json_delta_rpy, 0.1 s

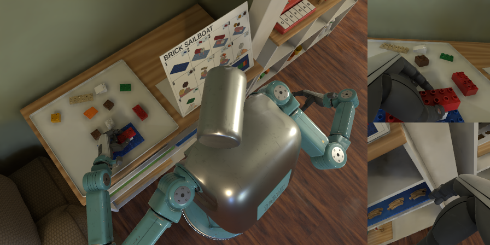R 78 -421 738, 26 79 -55, 76 -52 -40, 96, tips 15 -12 123, 21 106 124, 4 106 125. L 445 234 832, -4 -77 -63, -100 6 -1, 14, tips 16 -28 124, 15 -69 125, 7 -45 63. Base. Camera 99 328 1823, 22 -29 -93, -69 -72 6

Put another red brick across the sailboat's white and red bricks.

{"left": {"position": {"x": 0.6, "y": 0.0, "z": 0.9}, "grip": 0.00, "thumb": {"thumb_x": -0.7, "thumb_y": 11.9, "thumb_z": 3.5}, "index": {"index_x": -1.5, "index_y": -13.3, "index_z": 4.5}}}
